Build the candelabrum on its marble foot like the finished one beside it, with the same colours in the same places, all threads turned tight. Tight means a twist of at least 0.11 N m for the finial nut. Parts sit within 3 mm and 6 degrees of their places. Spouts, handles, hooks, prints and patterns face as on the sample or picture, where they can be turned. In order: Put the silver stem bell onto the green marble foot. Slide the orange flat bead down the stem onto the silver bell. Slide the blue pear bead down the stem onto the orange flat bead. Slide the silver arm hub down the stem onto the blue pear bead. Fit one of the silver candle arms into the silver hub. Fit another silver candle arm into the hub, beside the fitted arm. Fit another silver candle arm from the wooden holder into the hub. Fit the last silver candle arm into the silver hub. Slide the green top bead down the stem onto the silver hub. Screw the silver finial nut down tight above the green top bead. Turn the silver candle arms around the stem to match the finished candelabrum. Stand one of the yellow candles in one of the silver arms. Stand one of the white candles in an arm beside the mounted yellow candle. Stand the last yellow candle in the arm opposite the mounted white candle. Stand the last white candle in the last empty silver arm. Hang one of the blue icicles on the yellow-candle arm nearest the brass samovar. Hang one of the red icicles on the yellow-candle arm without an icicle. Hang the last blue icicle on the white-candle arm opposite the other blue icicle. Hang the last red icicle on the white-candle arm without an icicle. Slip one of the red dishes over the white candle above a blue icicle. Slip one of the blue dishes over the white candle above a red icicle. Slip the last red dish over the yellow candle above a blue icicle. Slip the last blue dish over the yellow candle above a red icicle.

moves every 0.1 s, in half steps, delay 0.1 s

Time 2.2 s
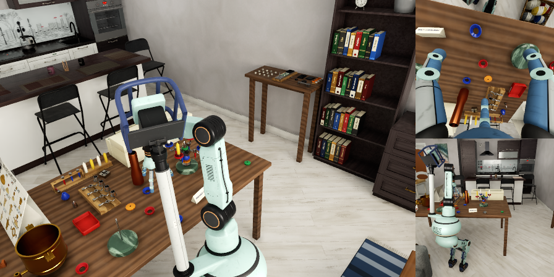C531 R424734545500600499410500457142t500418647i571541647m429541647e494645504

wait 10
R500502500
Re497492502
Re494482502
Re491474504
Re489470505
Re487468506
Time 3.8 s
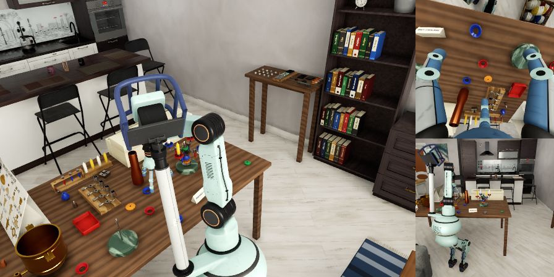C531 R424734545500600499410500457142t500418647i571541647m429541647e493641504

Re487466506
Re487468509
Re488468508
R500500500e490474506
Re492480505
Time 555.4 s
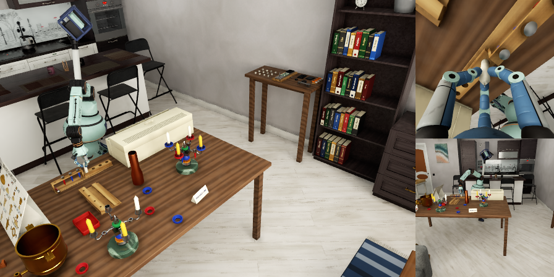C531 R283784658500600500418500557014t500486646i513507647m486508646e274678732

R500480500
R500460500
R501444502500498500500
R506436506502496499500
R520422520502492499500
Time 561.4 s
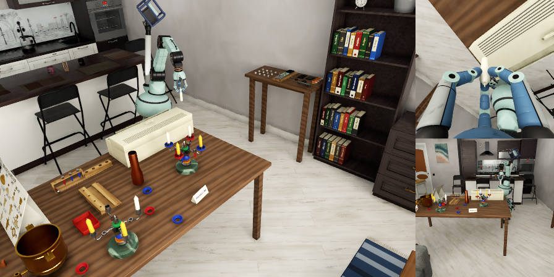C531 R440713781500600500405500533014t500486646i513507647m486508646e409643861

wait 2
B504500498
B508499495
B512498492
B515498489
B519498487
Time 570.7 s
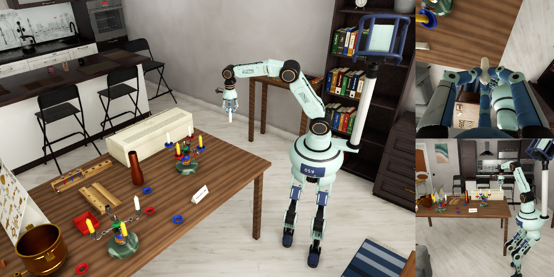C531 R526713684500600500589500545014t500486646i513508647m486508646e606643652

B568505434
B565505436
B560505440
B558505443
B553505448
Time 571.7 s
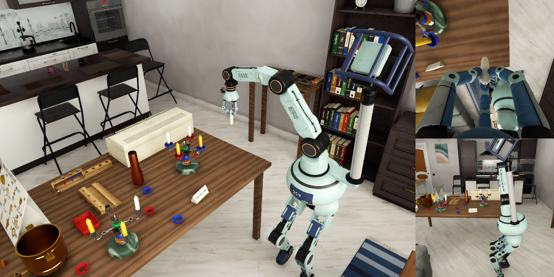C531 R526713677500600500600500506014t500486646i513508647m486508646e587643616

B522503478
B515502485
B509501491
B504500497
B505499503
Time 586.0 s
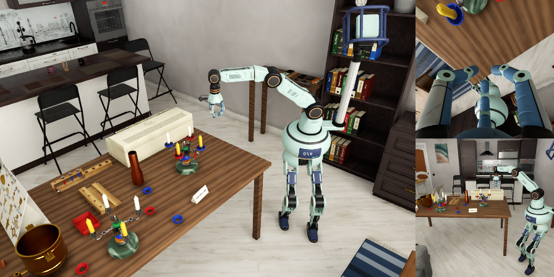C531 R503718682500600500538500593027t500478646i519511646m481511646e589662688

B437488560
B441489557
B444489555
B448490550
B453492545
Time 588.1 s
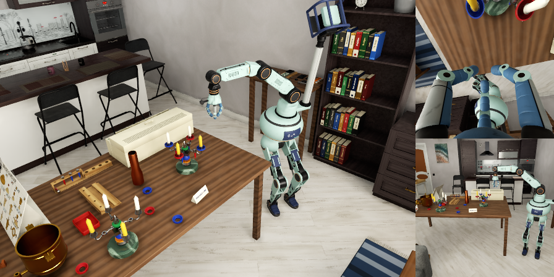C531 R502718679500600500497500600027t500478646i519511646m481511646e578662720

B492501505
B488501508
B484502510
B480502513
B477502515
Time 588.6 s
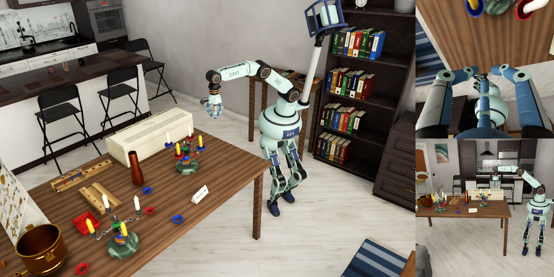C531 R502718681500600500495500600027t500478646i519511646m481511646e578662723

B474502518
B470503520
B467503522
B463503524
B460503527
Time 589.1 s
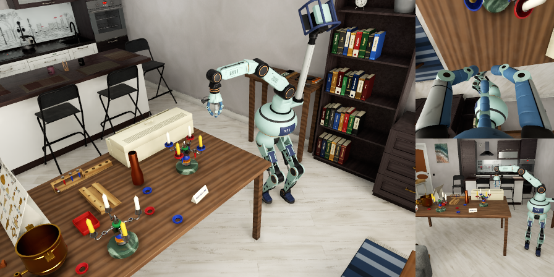C531 R503718686500600500488500599027t500478646i519511646m481511646e575662733

B457504529
B453504531
B450504532
B447504534
B445504536
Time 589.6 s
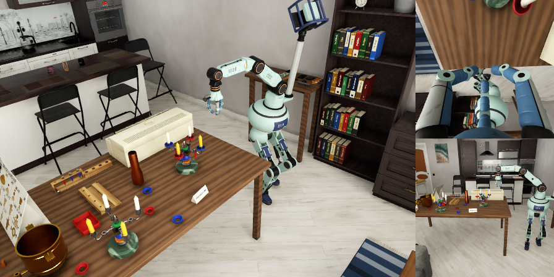C531 R504718694500600500477500597027t500478646i519511646m481511646e570662749

B443504538
B441504540
B437504542
B435504543
B433505544
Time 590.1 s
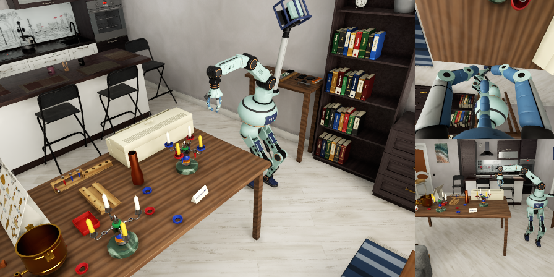C531 R504718705500600500463500593027t500478646i519511646m481511646e561662769

B432505545
B431504546
B429504547
B428505547
B427505548
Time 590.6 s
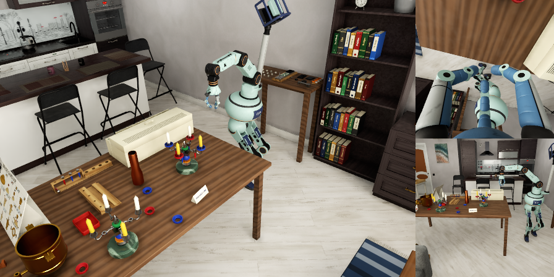C531 R500718718500600500446500584027t500478646i519511646m481511646e543662794

B426504550
B425504550
B424505550
B424505550
B423505551
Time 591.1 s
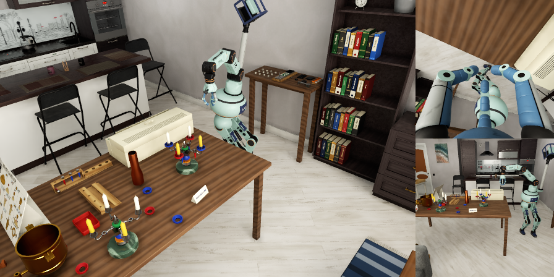C531 R496718730500600500433500574027t500478646i519511646m481511646e527662810

B423505550
B423504551
B425504550
B426505549
B427505549
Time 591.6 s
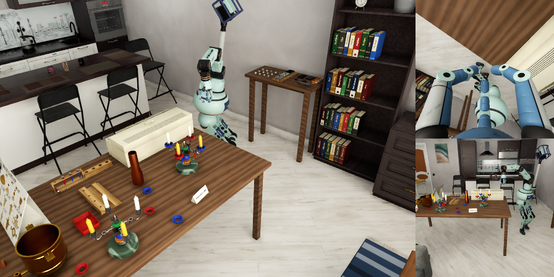C531 R488718741500600500420500559027t500478646i519511646m481511646e504662826

B427504549
B428504547
B429505546
B430505546
B433505545
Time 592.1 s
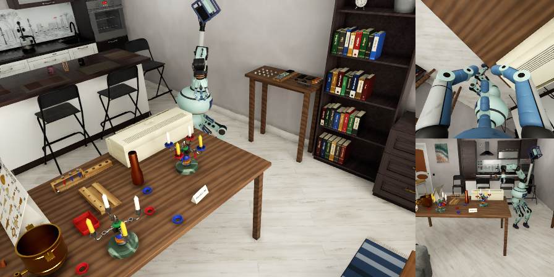C531 R479718751500600500410500544027t500478646i519511646m481511646e479662837

B434504544
B436504542
B438504541
B441504539
B444504537
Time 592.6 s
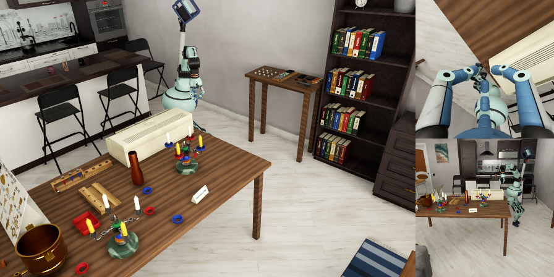C531 R470718758500600500404500529027t500478646i519511646m481511646e456662843

B446504536
B449504534
B452504532
B455504530
B458504528
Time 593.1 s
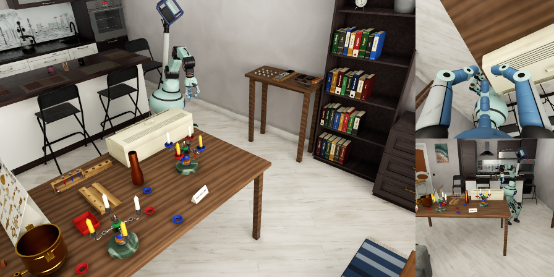C531 R461718762500600500401500516027t500478646i519511646m481511646e436662845

B462503525
B465503523
B468503521
B471503519
B475502516
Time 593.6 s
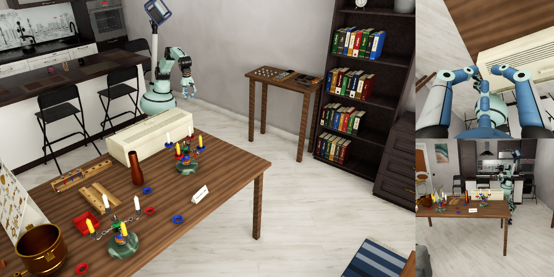C531 R455718765500600500400500506027t500478646i519511646m481511646e422662845

B479502514
B483502512
B487501509
B490501506
B494501504
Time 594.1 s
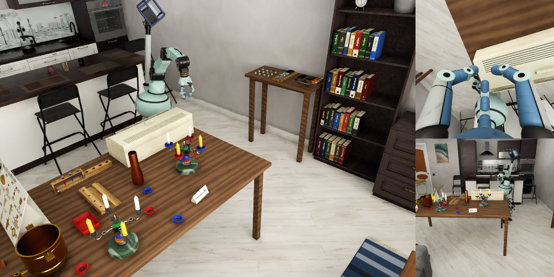C531 R451718766500600500400500501027t500478646i519511646m481511646e414662844

hold
hold
hold
hold
hold
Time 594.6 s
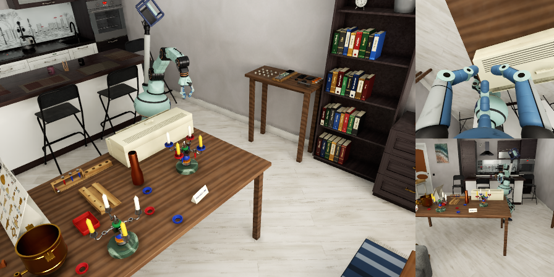C531 R451718766500600500400500501027t500478646i519511646m481511646e414662844

hold
hold
B499500500
B494498500
B487496501
B480494501
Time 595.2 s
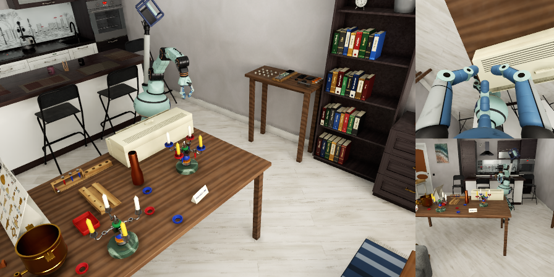C531 R450718766500600500400500501027t500478646i519511646m481511646e413662843

B473492501
B467490501
B461489502
B455487502
B450485502
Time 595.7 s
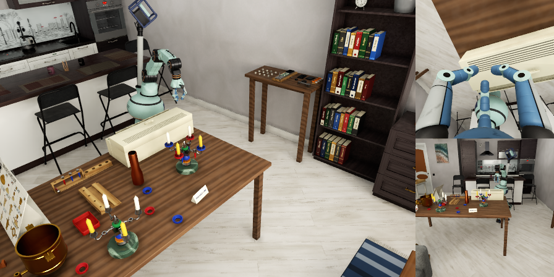C531 R436718755500600500400500500027t500478646i519511646m481511646e400662834

B446484502
B442483503
B438482503
B436481503
B434480503
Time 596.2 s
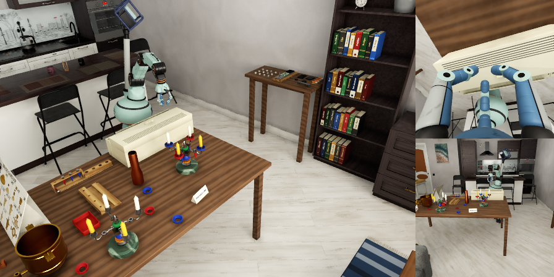C531 R411718737500600500400500499027t500478646i519511646m481511646e375662816

B432480503
B430479503
B430479503
B432480503
B432480503
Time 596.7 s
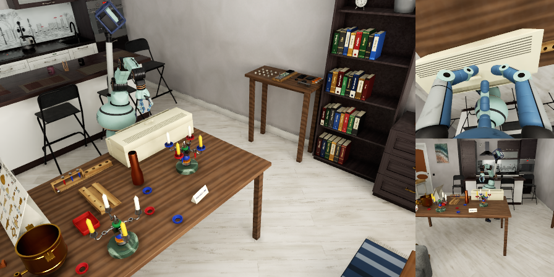C531 R381718714500600500400500498027t500478646i519511646m481511646e345662793

B434481503
B437481503
B440482503
B444483503
B449485502
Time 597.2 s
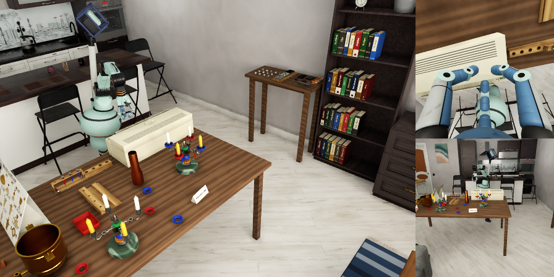C531 R354718693500600500400500497027t500478646i519511646m481511646e316662771

B454487502
B458488502
B464489502
B470491501
B477493501
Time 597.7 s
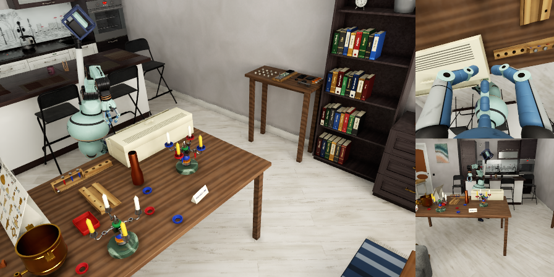C531 R336718679500600500400500496027t500478646i519511646m481511646e297662756

B484495501
B490497500
hold
hold
hold
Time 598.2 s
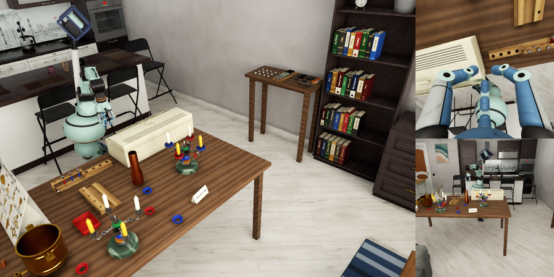C531 R331718675500600500400500496027t500478646i519511646m481511646e290662751

hold
hold
R486514493500494500500
R470532486500486500500
R451552479500478500500
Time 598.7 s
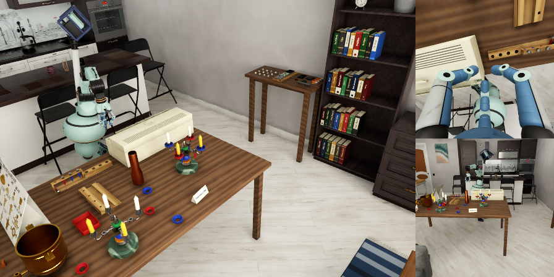C531 R330720674500600500400500493027t500478646i519511646m481511646e290662751

R437564472500472500500
R432572468500468500500
R432574468498468501500
R431572471498468501500
R431572471500468500500
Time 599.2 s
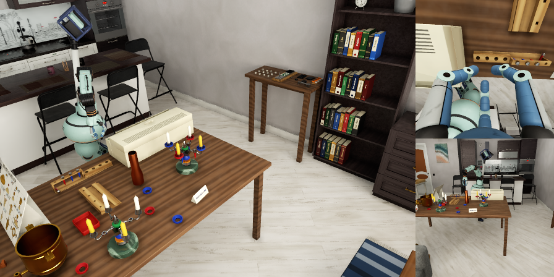C531 R313738666500600500406500466027t500478646i519511646m481511646e284662747

R430572469500468500500
R430572469498470501500
R430574469498468501500
R430574469501468502500
R432574468501468502500
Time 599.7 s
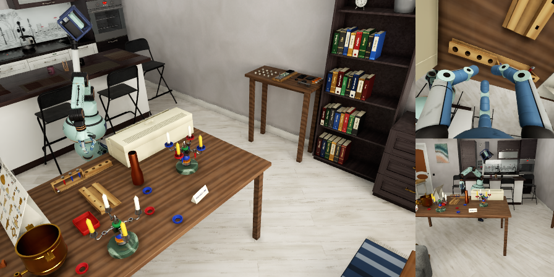C531 R294758658500600500420500440027t500478646i519511646m481511646e277668739

R432572468498468501500
R434568471498470501500
R441562474498474501500
R456548480500480500500
R471530488500486500500
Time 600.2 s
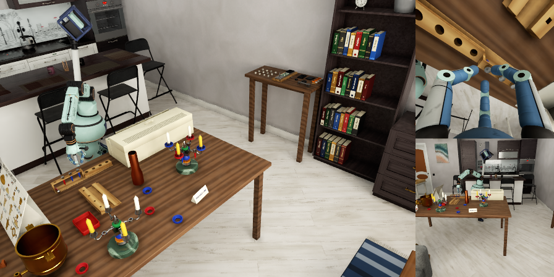C531 R277777650500600500439500421027t500478646i519511646m481511646e270679729

R487514494
hold
R500500500
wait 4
R503500501
hold
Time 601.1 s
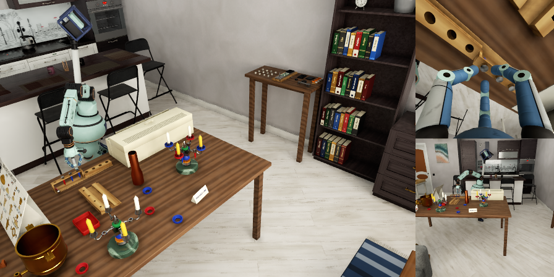C531 R274779648500600500443500418027t500478646i519511646m481511646e267682727

hold
hold
R498514504
R496530505
R498534504
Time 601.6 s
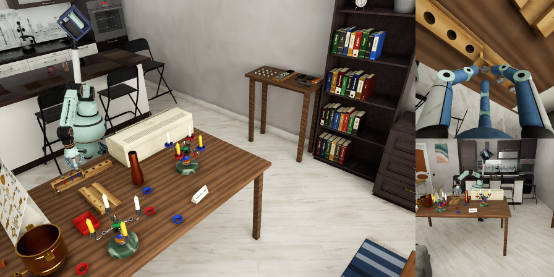C531 R274781649500600500443500418027t500478646i519511646m481511646e268683727

R500526500
R500516500
hold
hold
Rt500504500i497498500m504498500
hold
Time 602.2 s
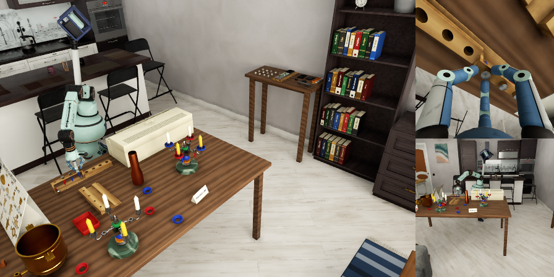C531 R274786649500600500443500418027t500478646i519511646m481511646e268685726

Rt500504500i497498500m504498500
Rt500504500i497498500m504497500
Rt500504500i497498500m504497500
Rt500504500i496498500m504497500
Rt500501500i499500500m501499500
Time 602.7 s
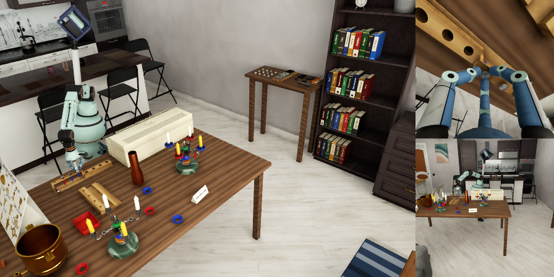C531 R274786649500600500443500418017t500484646i515509646m486508647e268685726

Rt500505497i493496496m507496495
Rt500510495i487493493m513492492
Rt500512493i484491490m516491489
Rm516491491
Rt500511494i485492491
